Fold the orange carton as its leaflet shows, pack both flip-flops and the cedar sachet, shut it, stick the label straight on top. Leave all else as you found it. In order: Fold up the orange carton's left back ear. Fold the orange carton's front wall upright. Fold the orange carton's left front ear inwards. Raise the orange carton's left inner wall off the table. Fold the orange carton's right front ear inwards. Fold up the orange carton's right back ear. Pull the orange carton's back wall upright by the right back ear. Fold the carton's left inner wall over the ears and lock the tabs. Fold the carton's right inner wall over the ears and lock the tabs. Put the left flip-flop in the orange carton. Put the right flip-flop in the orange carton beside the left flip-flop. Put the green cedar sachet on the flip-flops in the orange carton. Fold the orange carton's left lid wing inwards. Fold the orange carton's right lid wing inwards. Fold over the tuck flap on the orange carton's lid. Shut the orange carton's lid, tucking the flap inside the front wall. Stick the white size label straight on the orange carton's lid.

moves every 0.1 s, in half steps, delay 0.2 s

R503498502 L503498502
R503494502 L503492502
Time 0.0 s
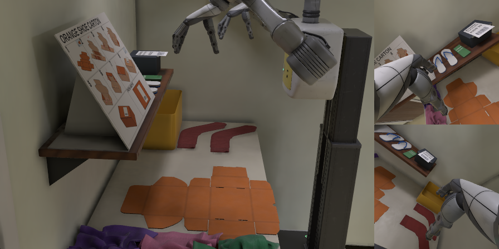C521 R552576706500600500400500509104t509490633i525612635m507613635r489613631e537532778 L509569602500600500600500491104t509510633i525388635m507387635r489387631e584564541

R503480502e499484502 L503478502e497482501
R503462502e499466502 L503462502e497464501
R503450502e499456502 L503450502e499452502
R505448503e501456503 L505446503e499450502
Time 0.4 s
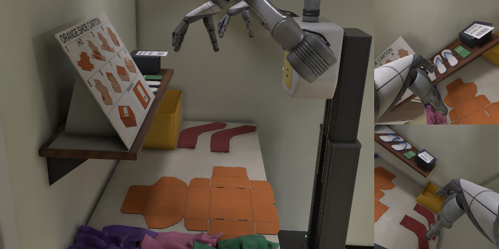C521 R552572706500600500400500509104t509490633i525612635m507613635r489613631e537528778 L509565602500600500600500491104t509510633i525388635m507387635r489387631e584560541

R503450502e501458503 L505448503e497454501
R503460502e497464501 L503460502e497462501
R503478502e494474498 L502476501e498478499
hold
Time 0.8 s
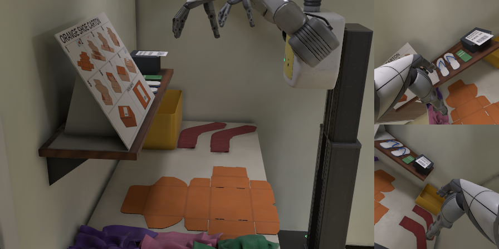C521 R553562706500600500400500509104t509490633i525612635m507613635r489613631e537519778 L509555602500600500600500491104t509510633i525388635m507387635r489387631e584550541

hold
hold
R502496504
hold
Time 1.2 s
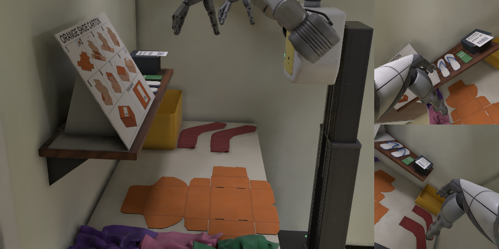C521 R552561705501600500400501509104t509490633i525612635m507613635r489613631e537517777 L509554602500600500600500491104t509510633i525388635m507387635r489387631e584549541

B499502500
B497508501
B494515501
B491523502
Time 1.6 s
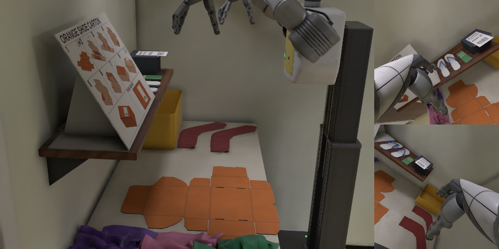C521 R552561706501600500400501509104t509490633i525612635m507613635r489613631e537517778 L509554602500600500600500491104t509510633i525388635m507387635r489387631e584549540

B488531503
L507500493 B485539504
B482544504
B480550504
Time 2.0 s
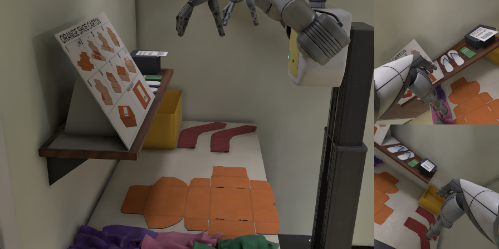C521 R556561694500600500400500508104t509490633i525612635m507613635r489613631e539517767 L513554590500600500600500492104t509510633i525388635m507387635r489387631e588549531

B479554505
B477558505
B476561506
B475564506
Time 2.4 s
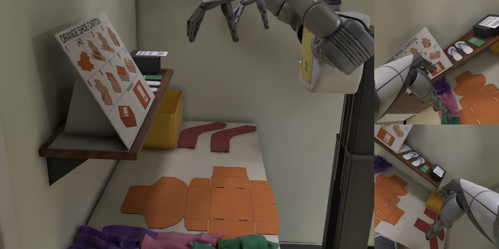C521 R562561671500600500400500507104t509490633i525612635m507613635r489613631e544517745 L521554566500600500600500493104t509510633i525388635m507387635r489387631e596549510

B475564506
B474564506
B475563506
B476561506
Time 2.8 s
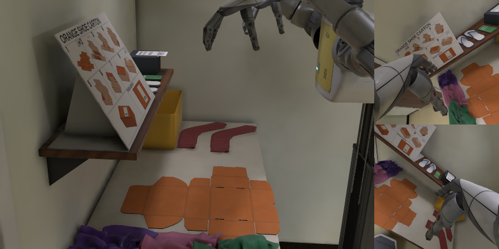C521 R571561642500600500400500505104t509490633i525612635m507613635r489613631e551517717 L531554536500600500600500495104t509510633i525388635m507387635r489387631e607549482

B477558505
B478555505
B480549504
B483544504
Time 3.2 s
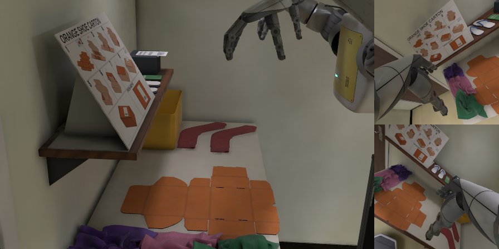C521 R579561615500600500400500504104t509490633i525612635m507613635r489613631e559517690 L542554509500600500600500497104t509510633i525388635m507387635r489387631e618549455

B486537504
B488530503
B491523502
B494515501
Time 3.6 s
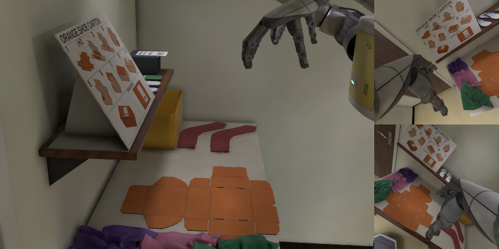C521 R586561596500600500400500502104t509490633i525612635m507613635r489613631e565517670 L549554489500600500600500498104t509510633i525388635m507387635r489387631e627549436

B497507501
hold
hold
hold
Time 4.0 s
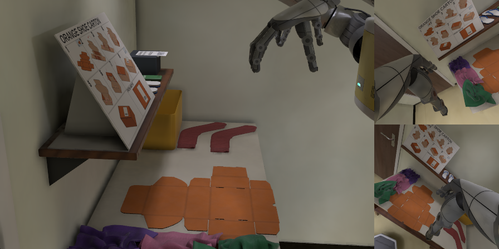C521 R588561590500600500400500502104t509490633i525612635m507613635r489613631e567517663 L552554484500600500600500498104t509510633i525388635m507387635r489387631e630549429

hold
hold
hold
hold
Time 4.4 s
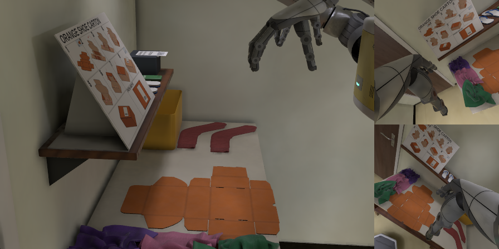C521 R587561591501600500400501502104t509490633i525612635m507613635r489613631e567517662 L551554485500600500600500498104t509510633i525388635m507387635r489387631e630549429

hold
hold
Li499500500m500504500
Li497500500m499525496r499517501
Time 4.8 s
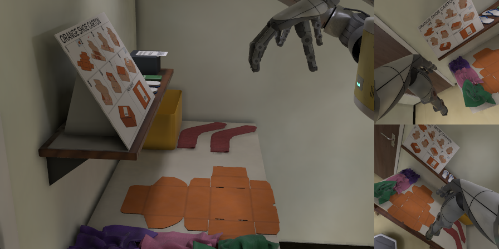C521 R587561591500600500400500502104t509490633i525612635m507613635r489613631e567517662 L551554484500600500600500498104t509510633i525388635m507387635r489387631e630549429

Li494500500m499554477r499546491
Li493500500m500556458r500566460
L503498502m501535454r501550443
Lm501513472r502521452
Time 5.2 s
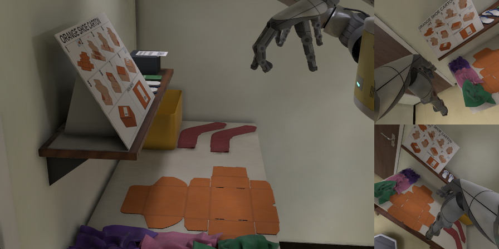C521 R587561591500600500400500502104t509490633i525612635m507613635r489613631e567517662 L551554484500600500600500498085t509510633i520388635m506430622r488421628e630549429

hold
Lm500502494
hold
R503502502498500499500 Lm500500496
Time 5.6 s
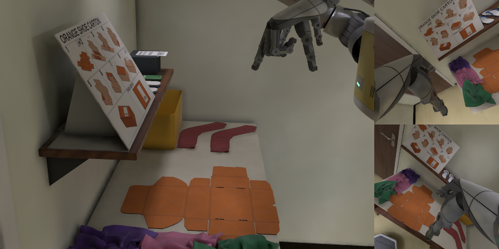C521 R587561591500600500400500502104t509490633i525612635m507613635r489613631e567517662 L551554484500600500600500498073t509510633i517389635m506453585r489457572e630549429

R505510503497504493500
R508520506494508484500
R513534506489512473500e490538525
R517544507486516464500e490550537
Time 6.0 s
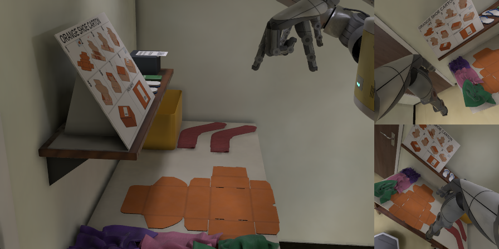C521 R588563591504600499400504504104t509490633i525612635m507613635r489613631e567518662 L551554484500600500600500498073t509510633i517389635m506453580r490457572e630549429

R524552507484524453500e487564544
R532558507480532443500e490578551
R540558505479538435500e493592560
R544556503477546427500e501606566
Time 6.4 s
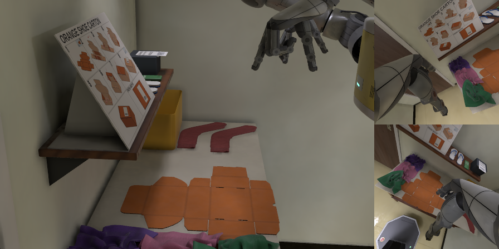C521 R593572591531594486407533516104t509490633i525612635m507613635r489613631e564528669 L551554484500600500600500498073t509510633i517389635m506453580r490457572e630549429

R547548498478556418500e510614572
R545538494484566409500e519618576
R537528491488572403500e532622575
R525522488493576399500e547618577
